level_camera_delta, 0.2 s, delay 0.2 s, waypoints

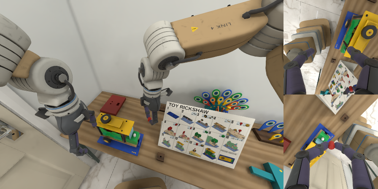R 34 355 246, 0 100 0, 37 0 -93, 10, tips 0 -12 145, 0 15 146. L -181 322 152, 0 100 0, -4 0 100, 76, tips 0 46 146, 0 -46 147. Base. Head -7 41. Camera 1416, 0 66 75, 100 0 0

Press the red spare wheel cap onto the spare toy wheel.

R500500499500500500490t500507497i500489496 L500500500500500500501i500500500 B557554624 E495501
